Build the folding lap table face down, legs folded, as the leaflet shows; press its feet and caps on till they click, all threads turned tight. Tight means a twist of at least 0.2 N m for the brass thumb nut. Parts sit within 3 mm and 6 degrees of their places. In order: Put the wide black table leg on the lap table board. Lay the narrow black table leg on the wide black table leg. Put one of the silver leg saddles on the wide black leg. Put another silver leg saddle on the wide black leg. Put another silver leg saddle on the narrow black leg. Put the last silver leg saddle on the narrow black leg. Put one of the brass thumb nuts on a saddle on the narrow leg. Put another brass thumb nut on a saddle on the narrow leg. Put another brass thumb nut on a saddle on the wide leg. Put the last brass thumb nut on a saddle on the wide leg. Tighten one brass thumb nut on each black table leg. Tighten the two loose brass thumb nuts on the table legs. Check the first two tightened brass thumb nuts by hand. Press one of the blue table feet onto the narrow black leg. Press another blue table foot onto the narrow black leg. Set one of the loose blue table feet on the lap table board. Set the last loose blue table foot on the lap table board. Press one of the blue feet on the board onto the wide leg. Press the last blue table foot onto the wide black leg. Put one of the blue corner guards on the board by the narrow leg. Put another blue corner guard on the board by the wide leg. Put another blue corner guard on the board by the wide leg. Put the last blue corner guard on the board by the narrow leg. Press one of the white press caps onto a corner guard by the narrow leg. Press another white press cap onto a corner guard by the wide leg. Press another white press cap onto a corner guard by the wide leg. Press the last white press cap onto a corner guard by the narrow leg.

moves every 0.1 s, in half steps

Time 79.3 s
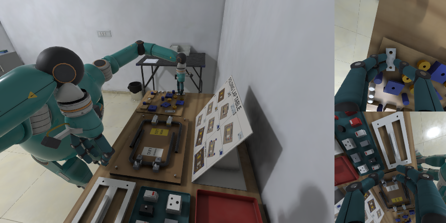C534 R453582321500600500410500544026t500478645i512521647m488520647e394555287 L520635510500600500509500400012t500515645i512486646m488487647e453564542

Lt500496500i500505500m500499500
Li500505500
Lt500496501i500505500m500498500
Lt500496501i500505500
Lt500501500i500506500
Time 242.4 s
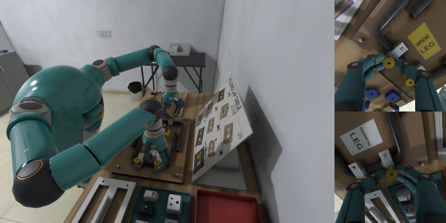C534 R486627353499600500586501449025t500478645i512520646m488520646e433576301 L501627430500600500415500448022t500519646i512480646m488480647e481565503

Rt500504500m500496500 Lt500494500i500505500m500505500
Rt500504500i500499500m500496500 Lt500499500i500505500m500501500
Rt500504500i500501500m500496500 Lt500494498i500503499m500504499
Rt500504499i500496499m500497499 Lt500485493i500510496m500511496
Rt500512495i500488496m500491497 Lt500477489i500516493m500517493
Rt500512495i500487496m500490496 Lt500476488i500517493m500518492
Rt500514494i500487496m500489496 Li500517493m500519492
Rt500514494m500489496
Lm500518493
Ri500487495
hold
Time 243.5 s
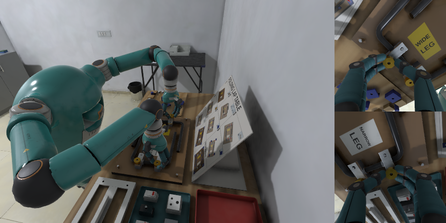C534 R486627353499600500586501449017t500483645i512518646m488517646e433576301 L501627430500600500415500448017t500517645i512483646m488483646e481565503

R500498500500508500500 L501498503500506500500
R500498500500522500500 L501498503500520500500
R500498500500532500500t500515493m500488495 L501498503500532500500
R502500501500536500500t500518492i500485495m500486495 L501498503500536500500
R502500501500528500500t500520491i500484494m500484494 L500498500500528500500
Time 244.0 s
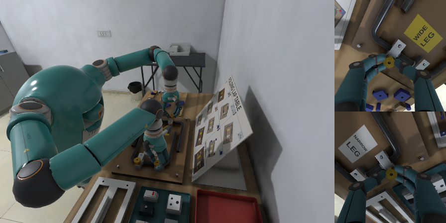C534 R486627353500600500572501431017t500483645i512516646m488517646e433576301 L501627431500600500405500468015t500516645i512483646m488485646e481565503

R500498500500514500500t500521490m500483493
L501498498500504500500
hold
hold
R498498499500514500500 L501498498500514500500
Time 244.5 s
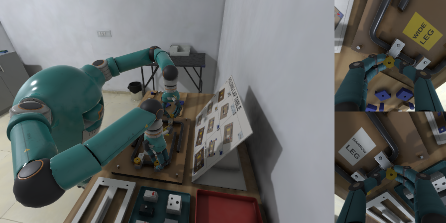C534 R487627353500600500569501428016t500483645i512515646m488517646e434577301 L501627431500600500404500473015t500516645i512483646m488485646e481566503

R500498500500528500500 L500498500500528500500
R500498500500532500500 L500498500500532500500
R500498500500534500500 L500498500500534500500
R498498499500534500500 L501498498500534500500i500518492m500513494
R498498499500532500500 L501498498500532500500e502498501
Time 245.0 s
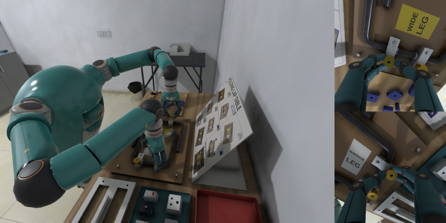C534 R487627353500600500545500411015t500484644i512513646m488518646e434577301 L501627431500600500400500501015t500516645i512482646m488486646e481566503

R500498500500520500500i500489495m500481492 L500498500500520500500
hold
Li500521492m500512495
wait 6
Rt500510496i500495498m500489496 Lt500489496i500511497m500506498
Rt500499500i500499500m500499500 Lt500501500i500501500m500501500
Rt500498500i500502500m500501500 Lt500502500i500499500m500499500
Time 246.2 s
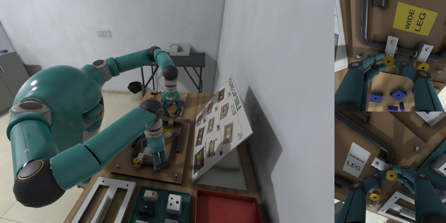C534 R487627353500600500540500409016t500483644i512514646m488519646e434577301 L501627431500600500400500507016t500516645i512480647m488486646e481566503

R500498500t500497500i500503500m500502500 Lt500503500i500498500m500497500
Rt500497500i500504500m500503500 Lt500503500i500497500m500496500
Rt500495500i500507500m500504500 Lt500506500i500495500m500492500
Ri500509500m500504499 Lm500491500
R500500500i500506501m500501500 Lt500504500i500499499m500491500
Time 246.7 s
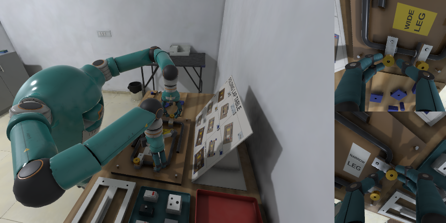C534 R487627353500600500540500408028t500477645i512521646m488524647e434576301 L501627431500600500400500508029t500523645i512475647m488479646e481566503

Rt500498501 Lm500496500
Lt500501500i500502500m500500501
hold
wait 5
R500502500
hold
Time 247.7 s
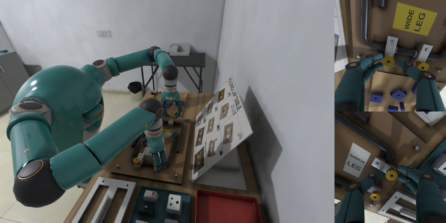C534 R487627353500600500540500408032t500475646i512524647m488524647e434576301 L501627431500600500400500508032t500525645i512476647m488476647e481566503

hold
hold
R502478501500496500500t500503499i500498499m500498499 L498480504t500499500i500502500m500502500
R505456504500488500500t500506498i500495499m500495499 L497458512t500494499i500505499m500506499
R516450518500464500500t500502500i500498500m500498500 L492450536t500498499i500502499m500503499
R526458534500438500500t500504499i500496499m500496499e535484534 L486456564t500500501i500501500m500500499
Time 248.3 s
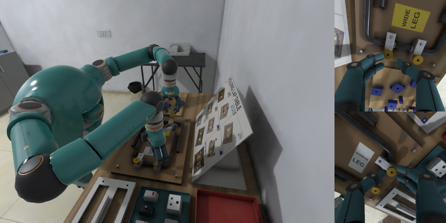C534 R488620355500600501551501414025t500479644i512521646m488521646e436574303 L500620434500600500400500508025t500521645i512479646m488480646e479563506

R536474543498424499500t500498501i500501501m500501501e539488540 L482476587t500502501i500499501m500498500e459480576
R537494543498418499500 L479490598
R535514540500420500500 L478498602i500499500
R532526536500428500500i500501500m500501500 L478500602
R520534524501454498500 L479500603
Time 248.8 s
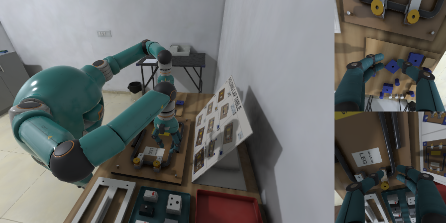C534 R497620366499600500595501468027t500478645i512522647m488522647e446575314 L495617460500600500400500507028t500523646i512478647m488478646e465560529

R508534510501480498500 L479500605
R502522501 L477500604
L478502600
R500502500500500500500 L480512592
L484524578
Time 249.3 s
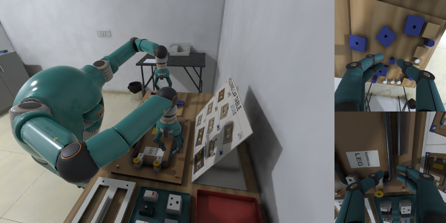C534 R499625367500600500597500477028t500477645i512522647m488522647e447578314 L489618487500600500400500507028t500523646i512478646m488478646e444559546

R500500500 L491532549
L497532521
L499520506
hold
hold
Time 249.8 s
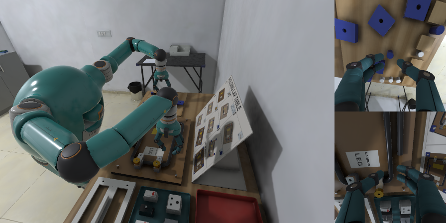C534 R499625367500600500597500477028t500477645i512522647m488522647e447578314 L488624494500600500400500507028t500523646i512478646m488478646e438559549

hold
R502514501 L501510498500518500500
R502526501 L499522497500534500500
R501534503500498500500 L498532499500536500500
R501534503 L500534500500528500500
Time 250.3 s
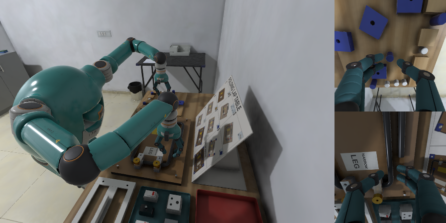C534 R499630367500600500598500478028t500477645i512522647m488522647e447580314 L488629494500600500404500528028t500523646i512478646m488478646e439560549

R502530501 L500532500500518500500
R500522500 L500526500
R500512500 L500514500
hold
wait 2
Rt500505500i500495500m500495500 Lt500495500i500505500m500504500
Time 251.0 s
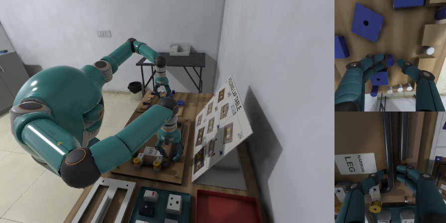C534 R499634367500600500598500478028t500477645i512522647m488522647e447583314 L488633493500600500406500534028t500523646i512478646m488478646e440561549

hold
Rt500505500i500495500m500495500 Lt500495500m500504500
Rt500505500i500495500m500495500 Lt500495500i500505500m500504500
Rt500505500i500495500m500495500 Lt500495500i500505500m500504500
Rt500505500i500495500m500495500 Lt500495500i500505500m500504500
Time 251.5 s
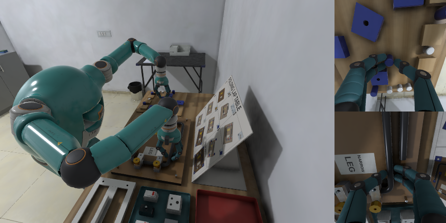C534 R499634367500600500598500478014t500485645i512515647m488515647e447583314 L488633493500600500406500533015t500516646i512484647m488484646e440561549

Rt500502500i500495500m500495500 Lt500499500i500505500m500504500
Rt500499500i500497500m500499500 Lt500498499i500501499m500501500
Rt500509496i500493497m500493497 L500502500t500490496i500507497m500506498
Rt500518491i500488494m500487494 Lt500481491i500513494m500512495
Rt500524488i500483492m500483492 Lt500476487i500518492m500517492
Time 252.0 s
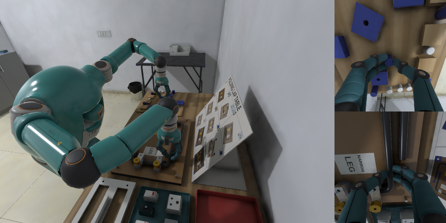C534 R499634367500600500598500478009t500487645i512512646m488512646e447583314 L488633494500600500406500533011t500514645i512486646m488486646e440561549

Lt500478489
Li500518492
Rm500483492
hold
hold
R501496498505500498500 L500478500
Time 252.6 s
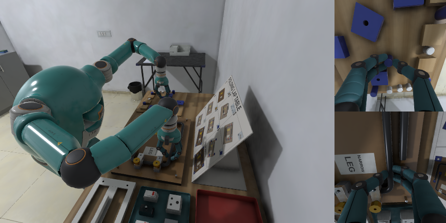C534 R499634367500600500598500478007t500488645i512512646m488512646e447583314 L488633493500600500406500533009t500512644i512486646m488486646e440561549

R501494498512500497500e486496483 L499456497
R497490497522500495500 L502438492497496501500
R498486495531500494500 L503428484497492501500
R499486493534500493500 L504430462495482502500
R499484493536500492500 L508436440492472503500
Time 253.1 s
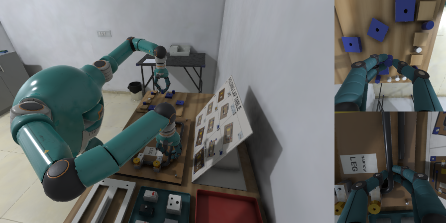C534 R499632367505597522598500478007t500488645i512512646m488512646e439584306 L488618489500600498404500527009t500512644i512486646m488486646e440559548

R498486490536500492500 L513446423489464506500e552492469
R498486490536500492500 L517454411486458507500e558490460
R498486490535500492500 L515458404486454507500e558488456
R496488489534500493500 L515460406487454509500e557490453
R497488488536500494500 L515458406487456509500
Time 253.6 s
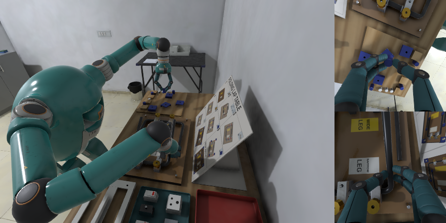C534 R498628365512585552598500478007t500488645i512512646m488512646e428589297 L492605466496599486401495489009t500512644i512486646m488486646e455557537

R497488488536500492500 L514460407486456511500
R497490488535500492500 L515460406486456511500
R497490488535500492500 L515458406487456514500
R498492486536500492500 L515458406487456514500
R498492486534500493500e469526490 L514460407488456517500e535482439
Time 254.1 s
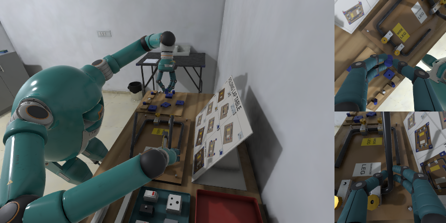C534 R498625362517562576598500478007t500488645i512512646m488512646e418597292 L496593440493596473415480451009t500512644i512486646m488486646e468554522

R498494490527500495500 L516460408488458517500e530480439
R499496493518500495500 L515458406488458517500e527480436
L514460407489458519500e527484431
R500496500 L514460407488458521500e521484435
L516460408488458521500
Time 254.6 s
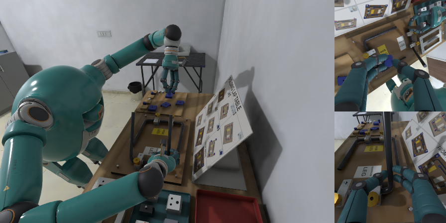C534 R497624360519550584598499478007t500488645i512512646m488512646e414600291 L499582414490591460445461426009t500512644i512486646m488486646e476549504

R499498502502500501500 L514460407490460522500
L512464411490462522500
L511470419491466520500
L507490442494478513500t500480491i500519492m500517493
L503506464498488505500
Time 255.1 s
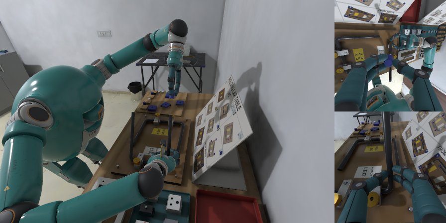C534 R497624360519550585598500478007t500488645i512512646m488512646e414601291 L502574392487586450478449417009t500512645i512486646m488486646e479546486

L500510485
hold
L499500502498500499500
hold
L498502499
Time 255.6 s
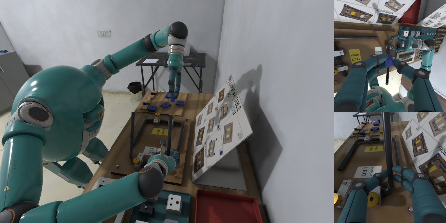C534 R497624360519550584598500478007t500488645i512512646m488512646e414601291 L502575390488585449480448417009t500513645i512487646m488487646e479547485

L499516493
L499532488500498500500
L499542484
L498544481498498499500e506514496
L495538482e504508495
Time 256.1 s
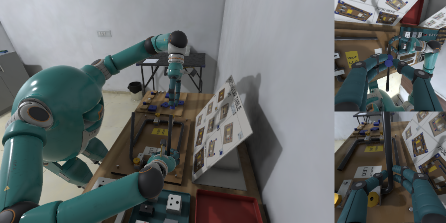C534 R497624360519550584598500478007t500488645i512512646m488512646e414601291 L502584386489585449481447417009t500513645i512487646m488487646e480550484

L496528485
L496518489
L499512493
L497510497
hold
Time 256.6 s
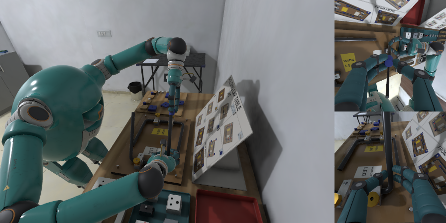C534 R497624360519550584598500478007t500488645i512512646m488512646e414600291 L502588384489585448482447417009t500513645i512487646m488487646e481551483

L497508497
hold
L497506497
Rt500521489i500483492 L499500502
L499492506
L502492505
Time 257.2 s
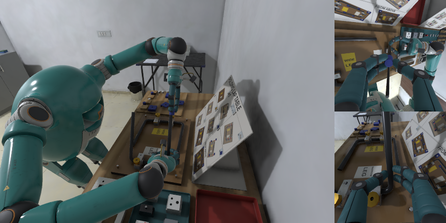C534 R497624360519550585598500478007t500488645i512512646m488512646e414600291 L502587384489585448481447417009t500513645i512487646m488487646e481551483

L504494502
L503502499
L499506497
L498508495
L498508495
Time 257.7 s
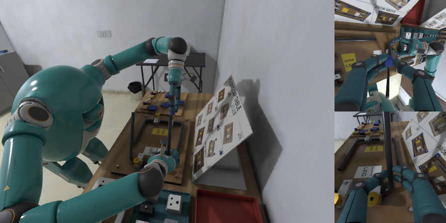C534 R497624360519550584598500478007t500488645i512512646m488512646e414600291 L502587384489585448481447417009t500513645i512487646m488487646e481551483

hold
hold
L499500502
L499494506
L495492506
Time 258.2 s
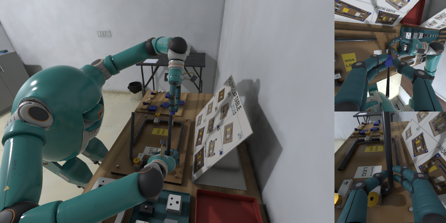C534 R497624360519550585598500478007t500488645i512512646m488512646e414600291 L502587384489585448481447417009t500513645i512487646m488487646e481551483

L491494505
L494502499
L497506497
L498510495
L500508496
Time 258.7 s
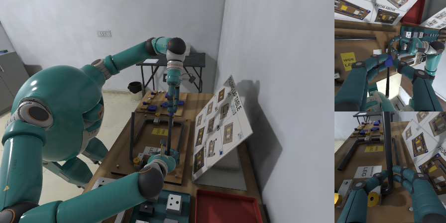C534 R497624360519550584598500478007t500488645i512512646m488512646e414600291 L501588384489585448481447417009t500513645i512487646m488487646e481551483

L499506497
hold
hold
hold
L499506497
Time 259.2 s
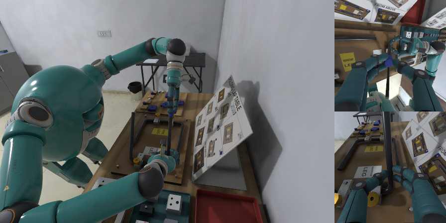C534 R497624360519550584598500478007t500488645i512512646m488512646e414600291 L501589383489585448481447417009t500513645i512487646m488487646e481551483

L499512493
L498516490
L497516488
L498516490
L497516492
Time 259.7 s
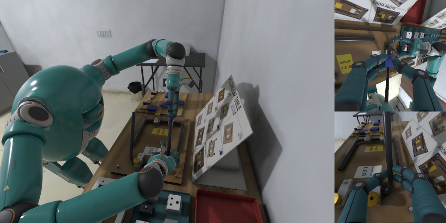C534 R497625360519550584598500478007t500488645i512512646m488512646e414600291 L501592381489585448481447417009t500513645i512487646m488487646e482553482

L498520490
L496520489
L495520491
Lt500478488i500517493m500515494
hold
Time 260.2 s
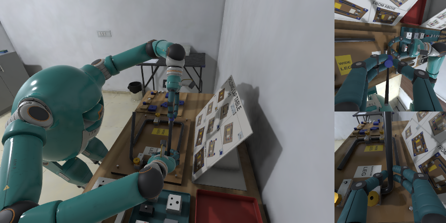C534 R497625360519550584597500478007t500488645i512512646m488512646e414600291 L501592381490584447481446418008t500512645i512487646m488487645e482553481

L495518491
L495516491
L495512496
L496506498
L497500501
L498494504
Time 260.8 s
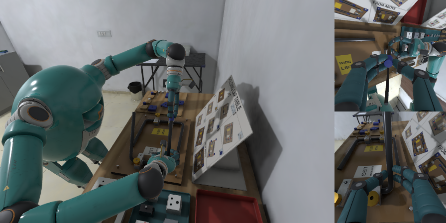C534 R497625360519550584597500478007t500488645i512512646m488512646e414600291 L500592381489585448481447417008t500512644i512486646m488486646e482553481

L499492506
L501490507
hold
L500492504
L500492504
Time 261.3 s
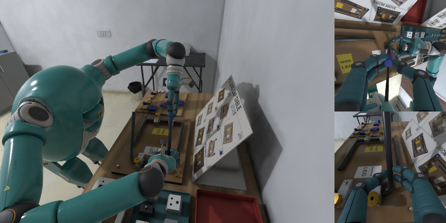C534 R498624360519550585598500478007t500488645i512512646m488512646e414600291 L500591382489585448481447417009t500512645i512486646m488486646e482553482

hold
Lt500484493i500514495m500513495
L499496502t500495498i500505499m500505499
L500498500t500501500i500499500m500499500
Lt500502500i500498500m500498500
Lt500502499i500497499m500497499
Lt500503499i500496499m500496499
Lt500507500i500493500m500493500
Rt500520490i500482491 Lt500508500i500495500m500495500
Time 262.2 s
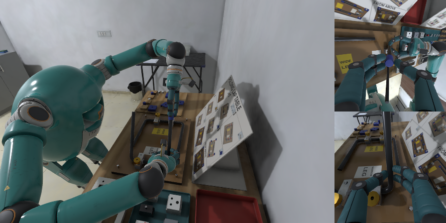C534 R498624360519550585598500478007t500488645i512512646m488512646e414600291 L500591382489585448481447417020t500518645i512481646m488481646e482553482

Lt500505501m500497501
L499498502i500499500
L501486516
L503474537502498501500
L504480563505496502500e488482545
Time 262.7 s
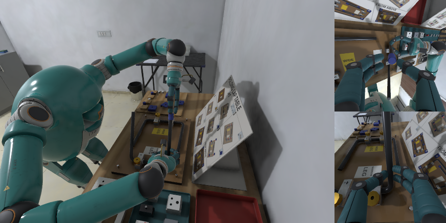C534 R498624360519550585598500478007t500488645i512512646m488512646e414600291 L501588385489585448482447417028t500523646i512478646m488478647e481552485

L505498586511492505500
L504512597514488504500
L503520600514488504500
L502524602514488504500
L504524603515486505500
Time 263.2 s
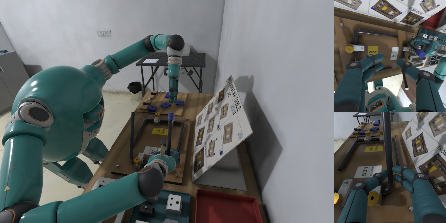C534 R498624360519550585598500478007t500488645i512512646m488512646e414601291 L502592411491590457492456410028t500523646i512478646m488478647e477551503

L504524601515486505500e474500563
L504526601514488502500e469498563
L503524600514488502500
L504526603514486502500
L504524603514486502500
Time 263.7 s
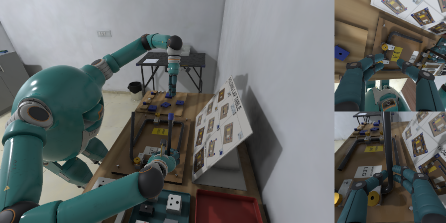C534 R498624360519550585598500478007t500488645i512512646m488512646e414601291 L504598439494594468505468405028t500523646i512478646m488478647e468552521

L502524602514486502500
L503524600514486502500
L504526601514486502500
L504526603514486502500e459504543
L502526602513486501500e458502540
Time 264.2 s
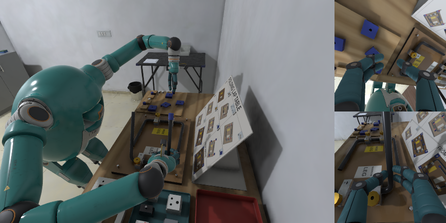C534 R498624360519550585598500478007t500488645i512512646m488512646e414601291 L505606466495598479519480404028t500523646i512478646m488478647e458554534

L503522600513486500500
L502524602513484500500
L504526603513484500500
L504524603513486500500
L503524600513486500500
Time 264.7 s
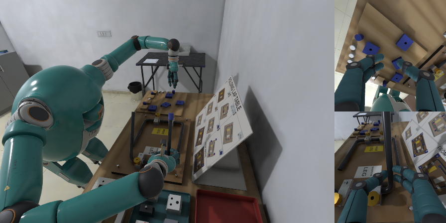C534 R498624360519550585598500478007t500488645i512512646m488512646e414601291 L507612494498599490532491406028t500523646i512478646m488478647e447557544

L502526597514486498500
L501534589512486497500
L502540573510490498500
L501538547507494499500
L502532521
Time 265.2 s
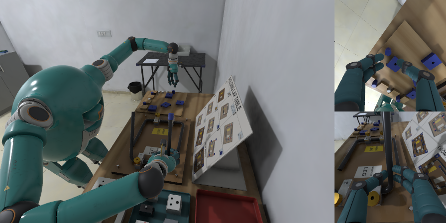C534 R498624360519550585598500478007t500488645i512512646m488512646e414601291 L507621515500600499541499409028t500523646i512478646m488478647e440559548

L499520506
hold
hold
hold
L502512501
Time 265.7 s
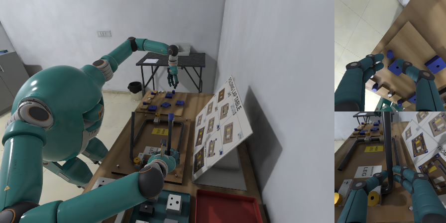C534 R498624360519550585598500478007t500488645i512512646m488512646e414600291 L508624516500600500542500409028t500523646i512478646m488478647e440559548

L503524499
L502532501
L500534500
L500530500
L500522500
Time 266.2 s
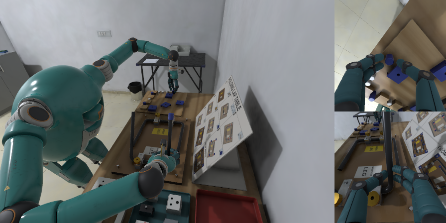C534 R498624360519550585598500478007t500488645i512512646m488512646e414601291 L508632516500600500542500409028t500523646i512478646m488478647e441560548

L499512502
hold
L500500500
hold
Lt500496500i500503501m500505500
Lt500495500i500504501
Lt500495500i500504500m500506500
Lt500495500i500506500m500506500
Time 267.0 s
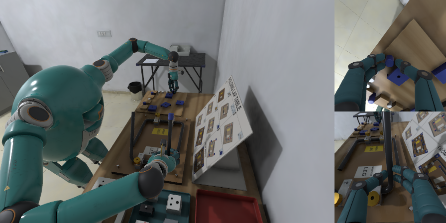C534 R498624360519550585598500478007t500488645i512512646m488512646e414600291 L508633516500600500542500409020t500519646i512481647m488482647e442561548

Lt500495500i500506500m500506500
Lt500495500i500505500m500506500
Lt500500499i500506500m500501500
Lt500501500i500506500m500500499
Lt500494498i500503499m500506498
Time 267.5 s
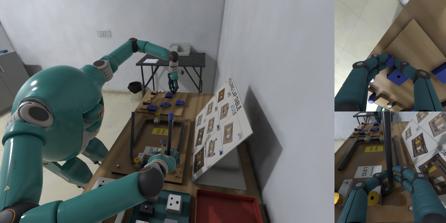C534 R498624360519550585598500478007t500488645i512512646m488512646e414600291 L508633516500600500541500409014t500517646i512488647m488485647e442561548

Lt500484494i500507496m500512495
Lt500480491i500510494m500515494
Lt500482492i500511494m500515494
hold
Li500511496
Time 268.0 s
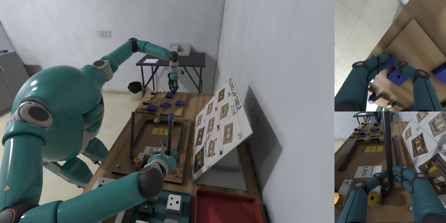C534 R498624360519550585598500478007t500488645i512512646m488512646e414600291 L508633516500600500542499409010t500514645i512489646m488486647e442561548

hold
L498496499
L498478499
L499456497
L495438491
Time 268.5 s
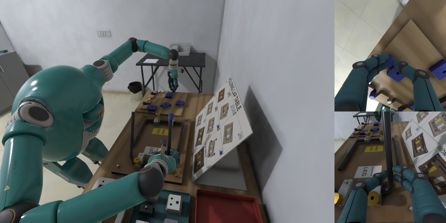C534 R498624360519550585598500478007t500488645i512512646m488512646e414601291 L508629515500600499541499409010t500514645i512488646m488486647e441560548

L492428479497502501500
L483432455495508502500
L476440432490512502500
L472452417488514503500i500512495m500517494
L469460409486516502500e515486487
